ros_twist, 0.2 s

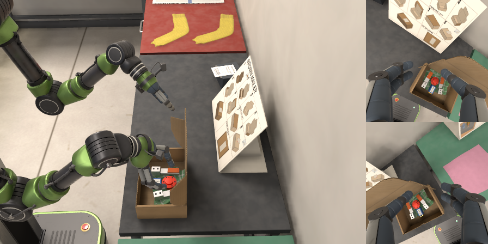R 599 -170 298, 51 -6 -86, -44 -88 -20, 56, tips 0 -37 146, 12 36 147, -12 36 146. L 607 144 298, 52 4 -85, 40 -90 20, 55, tips 0 37 145, 12 -35 146, -12 -36 146. Base. Camera 635 -803 1151, 2 70 -71, 100 -4 -1

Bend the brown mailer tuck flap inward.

right_twist: {linear: {x: 0.025, y: 0.008, z: 0.064}, angular: {x: 0.63, y: 0.42, z: -0.07}}
right_gripper: {position: 0.041}
right_thumb: {thumb_x: 0.000, thumb_y: 0.049, thumb_z: 0.000}
right_index: {index_x: 0.000, index_y: -0.052, index_z: 0.000}
right_middle: {middle_x: 0.000, middle_y: -0.048, middle_z: 0.000}
left_twist: {linear: {x: 0.041, y: 0.041, z: -0.031}, angular: {x: -0.49, y: 0.61, z: 0.07}}
left_gripper: {position: 0.051}
left_thumb: {thumb_x: 0.000, thumb_y: -0.026, thumb_z: -0.003}
left_index: {index_x: 0.000, index_y: 0.019, index_z: 0.000}
left_middle: {middle_x: 0.000, middle_y: 0.019, middle_z: 0.000}
cmd_vel: {linear: {x: 0.000, y: 0.000}, angular: {z: 0.00}}
